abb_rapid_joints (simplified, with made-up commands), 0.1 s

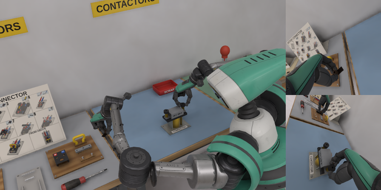R joints 145 74 -110 132 -94 64 -144, 478 -183 120, 1 0 -100, 91 41 1, 19, tips 15 29 124, 24 63 125, 6 63 125, -10 40 63, -21 39 57. L joints 123 45 -95 88 77 -68 43, 675 179 122, 0 0 -100, -100 7 0, 8, tips 15 -35 125, 23 -59 125, 6 -57 125, -10 -43 56, -22 -42 51. Torso joints 119. Base. Camera -110 856 896, 54 -67 -51, -81 -58 -9
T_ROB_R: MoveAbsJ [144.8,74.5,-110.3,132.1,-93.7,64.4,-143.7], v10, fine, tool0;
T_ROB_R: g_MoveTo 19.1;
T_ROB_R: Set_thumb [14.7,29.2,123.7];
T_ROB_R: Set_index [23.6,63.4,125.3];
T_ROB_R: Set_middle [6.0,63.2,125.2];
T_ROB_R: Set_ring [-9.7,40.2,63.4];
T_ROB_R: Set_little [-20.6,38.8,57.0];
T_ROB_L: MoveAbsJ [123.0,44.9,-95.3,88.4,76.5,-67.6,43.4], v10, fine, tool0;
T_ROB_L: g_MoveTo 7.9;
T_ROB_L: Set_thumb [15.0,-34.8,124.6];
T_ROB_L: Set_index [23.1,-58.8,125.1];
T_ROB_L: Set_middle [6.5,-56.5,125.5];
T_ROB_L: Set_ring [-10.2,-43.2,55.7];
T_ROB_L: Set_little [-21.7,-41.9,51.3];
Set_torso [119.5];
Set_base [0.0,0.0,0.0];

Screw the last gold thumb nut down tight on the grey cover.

T_ROB_R: MoveAbsJ [147.8,66.8,-112.3,135.2,-103.9,77.0,-107.6], v400, fine, tool0;
T_ROB_R: g_MoveTo 4.1;
T_ROB_R: Set_thumb [15.7,38.2,121.7];
T_ROB_R: Set_index [22.6,58.4,124.3];
T_ROB_R: Set_middle [6.0,58.2,124.2];
T_ROB_R: Set_ring [-9.7,40.2,60.4];
T_ROB_R: Set_little [-20.5,38.8,54.0];
T_ROB_L: g_MoveTo 0.0;
T_ROB_L: Set_thumb [16.3,-45.9,121.4];
T_ROB_L: Set_index [22.0,-52.1,122.9];
T_ROB_L: Set_middle [5.8,-51.0,122.6];
T_ROB_L: Set_ring [-10.3,-43.5,55.5];
T_ROB_L: Set_little [-21.3,-41.9,51.3];
Set_base [0.1,-0.1,0.0];
